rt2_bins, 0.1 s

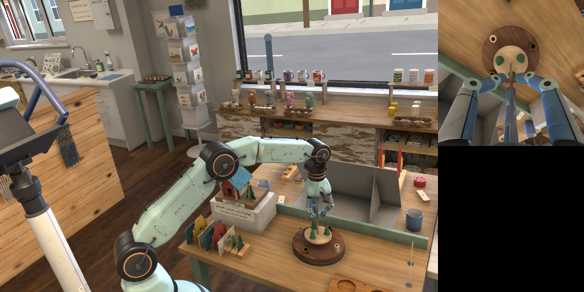R -388 -538 166, 1 0 -100, 98 17 1, 20, tips 0 -18 147, 16 9 146, -16 9 146. Base. Camera -784 503 987, 55 -72 -42, -83 -55 -14

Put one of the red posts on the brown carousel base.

0 128 128 134 128 128 128 218 128 128 128 128 128 128 128 128 128 128 128 128
